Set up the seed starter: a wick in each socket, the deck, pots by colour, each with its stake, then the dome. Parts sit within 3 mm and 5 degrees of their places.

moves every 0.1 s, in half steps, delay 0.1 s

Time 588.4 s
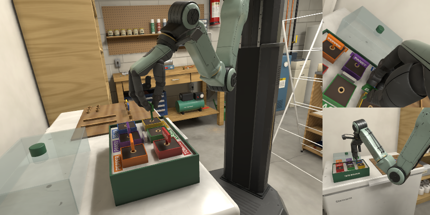C518 R493536370500600500404500472002t519545649i531566650m509568650r486549574e563534433

R512508468
R505506489
hold
R499500502498500499500
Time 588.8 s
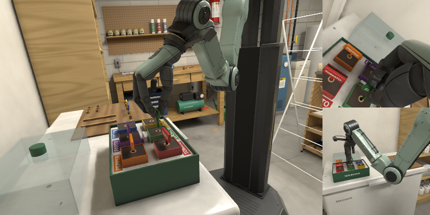C518 R496538361499600501404500471002t519545649i531566650m509568650r486549574e564533429

hold
hold
R500502500499506502500
R500504500500512504500
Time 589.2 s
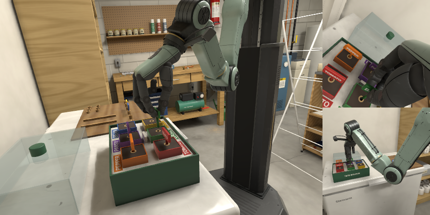C518 R496538361500600500404500471002t519545649i531566650m509568650r486549574e564533429

R502508501
R502512501
R500514500
R500516500
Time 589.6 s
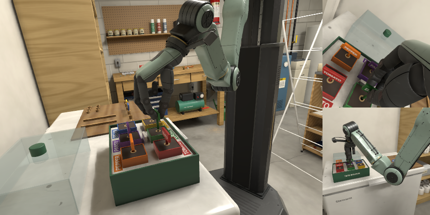C518 R496539361498600500403498476002t519545649i531566650m509568650r486549574e565533430

R500522500
R500526500
R500518500
hold
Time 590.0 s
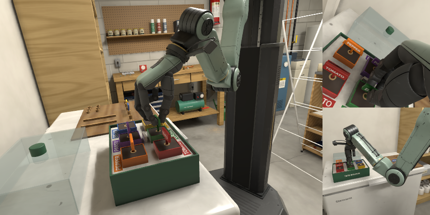C518 R496544361498600500403498476002t519545649i531566650m509568650r486549574e566534432

R500500500
hold
Rt500503499i500498499r500500499
Rt500501500i500499500m500499500
Rt500499500i500501500m500501500r500500501
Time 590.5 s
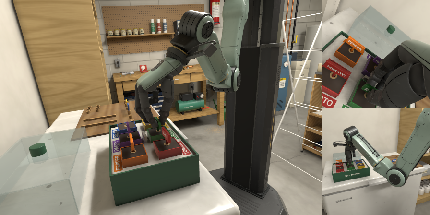C518 R496545361498600500403498476002t519545649i531566650m509568650r486549574e567535432

Rr500500501
Rt500499500i500501500m500501500
Ri500502500m500502500
Rt500497500i500503500m500503500
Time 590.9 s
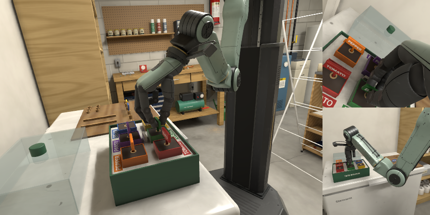C518 R496545361498600500403498476005t519544649i531567650m509569650r486549575e567535432

Rt500494500i500507500m500506500r500500501
Rr500499503
Rr500499504
hold
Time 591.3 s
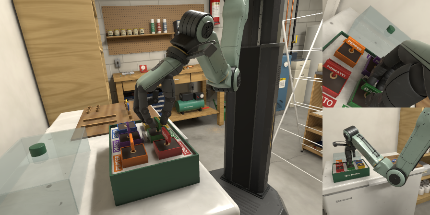C518 R496545361498600500403498476016t519539649i531574650m509574650r486549576e567535432

Rr500500502
hold
hold
Rt500500499
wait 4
R500482500
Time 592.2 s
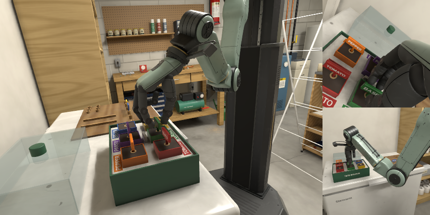C518 R496545361498600500403498476018t519538648i531575650m509575650r486548579e567535432

R498466504
R491470520
R483486543
R470498572
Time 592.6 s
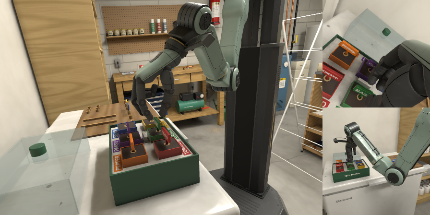C518 R495540364498600500403498476018t519538648i531575650m509575650r486548579e565534431

R463504593
R459508602
R459512602501498498500
R459514602
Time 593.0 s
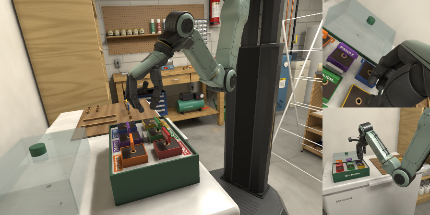C518 R487541384498600500403498476018t519538648i531575650m509575650r486548579e565536441

R459514602
R459514602
R459516602500500500500
R459514602500498500500
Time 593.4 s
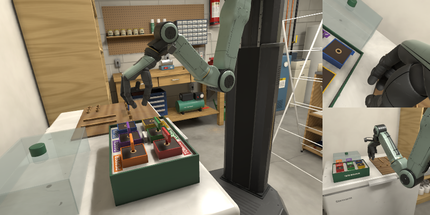C518 R477544407499600500403499475018t519538648i531575650m509575650r486548579e567538450

R459514602
R459516602
R459516602502500501500
R459516602
